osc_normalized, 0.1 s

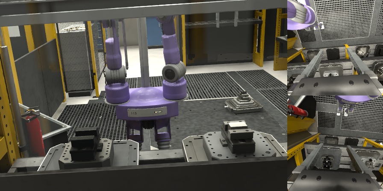R 385 -156 1340, 1 0 -100, 0 100 0, 80. L 186 436 1326, 1 0 -100, 0 100 0, 80. Camera 1866 12 1531, -95 -1 -32, 1 100 -6

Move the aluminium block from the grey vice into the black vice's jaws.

[0.000, 0.002, -0.004, 0.000, 0.000, 0.000, -1.00, -0.005, 0.001, -0.005, 0.000, 0.000, 0.000, -1.00]
